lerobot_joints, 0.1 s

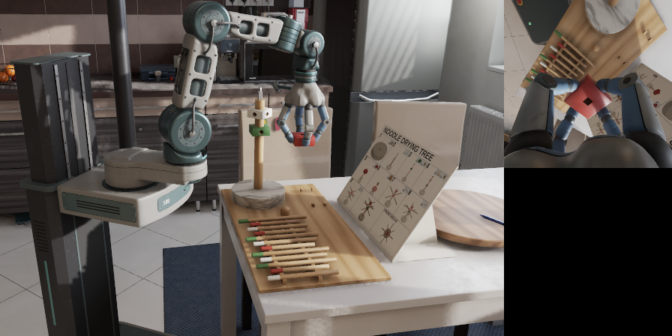R joints -3 -42 6 103 -1 71 17, 455 257 1036, 1 0 -100, 87 49 1, 47, tips 0 -33 156, 33 0 156, 0 32 156, -33 0 156. Torso joints 582. Base. Camera 816 -1087 1439, -34 88 -34, 93 36 1
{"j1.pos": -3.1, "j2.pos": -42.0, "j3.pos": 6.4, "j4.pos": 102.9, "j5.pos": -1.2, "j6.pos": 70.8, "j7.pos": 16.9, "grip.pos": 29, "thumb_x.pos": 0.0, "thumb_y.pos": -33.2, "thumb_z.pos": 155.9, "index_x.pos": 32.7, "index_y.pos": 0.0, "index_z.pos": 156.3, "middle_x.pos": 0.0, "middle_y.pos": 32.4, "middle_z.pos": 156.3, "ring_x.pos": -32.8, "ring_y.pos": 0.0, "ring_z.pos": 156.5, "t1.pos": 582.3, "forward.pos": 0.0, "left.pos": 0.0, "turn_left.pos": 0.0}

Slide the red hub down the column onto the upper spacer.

{"j1.pos": -6.1, "j2.pos": -45.4, "j3.pos": 3.5, "j4.pos": 98.1, "j5.pos": -2.8, "j6.pos": 78.6, "j7.pos": 24.7, "grip.pos": 20, "thumb_x.pos": 0.0, "thumb_y.pos": -22.2, "thumb_z.pos": 152.0, "index_x.pos": 11.8, "index_y.pos": 0.0, "index_z.pos": 148.0, "middle_x.pos": 0.0, "middle_y.pos": 12.4, "middle_z.pos": 148.0, "ring_x.pos": -12.1, "ring_y.pos": 0.0, "ring_z.pos": 148.2, "t1.pos": 582.5, "forward.pos": 0.0, "left.pos": 0.1, "turn_left.pos": 0.0}
